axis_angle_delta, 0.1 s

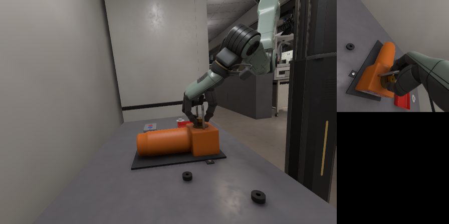R 428 432 127, 2 -35 -94, 100 8 -1, 19, tips 21 37 148, 31 75 149, 7 75 149, -13 49 75. Camera 391 964 260, 27 -94 -19, -96 -26 -10

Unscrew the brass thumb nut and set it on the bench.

position: 0.0 -0.1 0.0; rotation: 0.02 0.00 1.00 20.3; gripper: 0.4; thumb: 0.1 2.2 -0.7; index: -0.1 -1.0 -0.3; middle: 0.0 -1.1 -0.4; ring: 0.0 0.0 -0.2
